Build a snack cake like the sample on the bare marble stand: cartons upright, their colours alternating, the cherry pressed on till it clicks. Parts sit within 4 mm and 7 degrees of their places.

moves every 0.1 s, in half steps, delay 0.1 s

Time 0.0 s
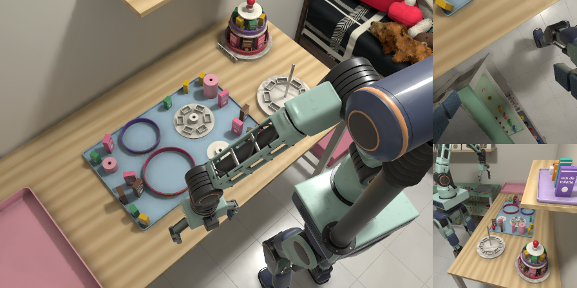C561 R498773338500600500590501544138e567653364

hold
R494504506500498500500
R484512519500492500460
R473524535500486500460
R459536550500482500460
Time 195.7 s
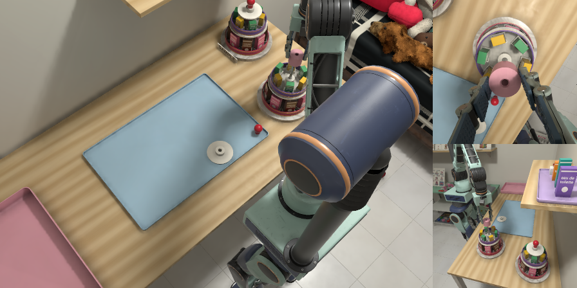C561 R574777495500600500599500485046e563663419

hold
hold
R498508499
R497514501502500501500
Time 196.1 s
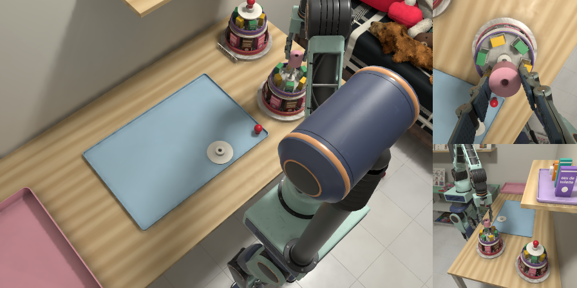C561 R574777495500600501599500485046e563663419

R497518501
R500520500
R500526500
R500534500e510512515
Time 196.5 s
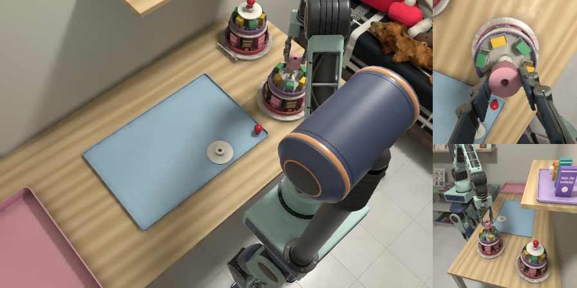C561 R573782495500600501599501485046e563665421

R500548500e509518521
R500560500
R500560500
R500546500
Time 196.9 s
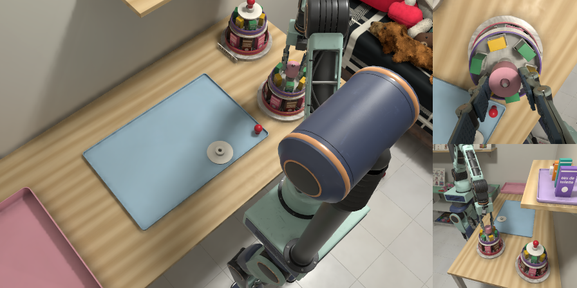C561 R573794495500600501599500485046e564669426

R500528500
R500516500
hold
R500502500
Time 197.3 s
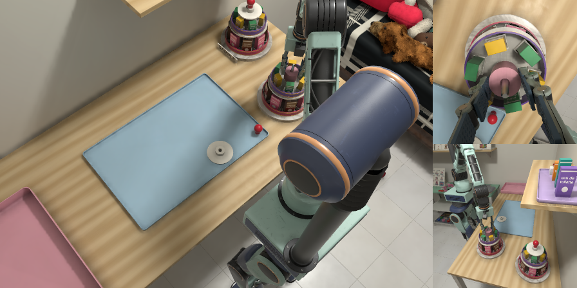C561 R573798495500600501599501485046e564671428

hold
hold
R500500500500500500506
hold
hold
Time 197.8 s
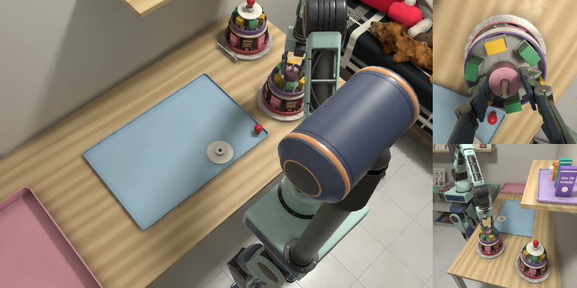C561 R573798495500600501599501485053e564671428

hold
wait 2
R500480500
R498458499
R495438497
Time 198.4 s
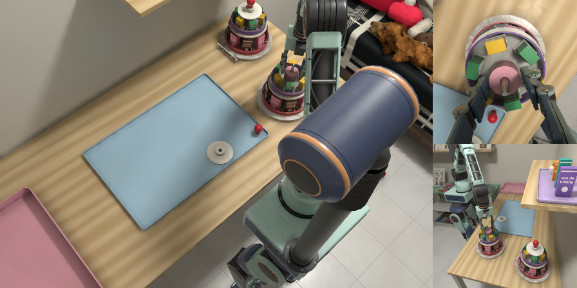C561 R573794495500600501599501485053e564669426

R488430488497498501500
R475440476495496501500
R461458463495494501496
R451488453493494500500
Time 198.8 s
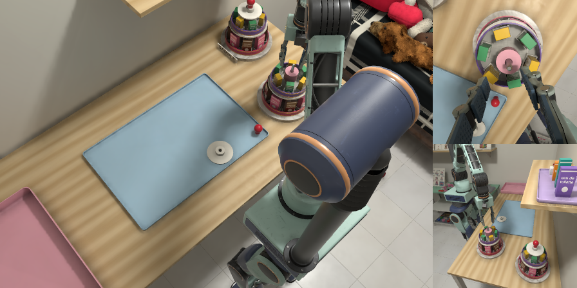C561 R568781490499600499599501488052e562663418

R444512444491492499500
R439534441491490499500
R432548437490490501500
R431554432490490501500
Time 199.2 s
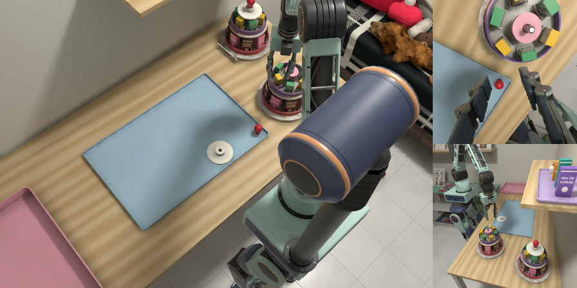C561 R555787478499600493600500495049e557661415

R431554432491490499500
R431554432491488499500
R432552435490488501500
R432554435490490501500
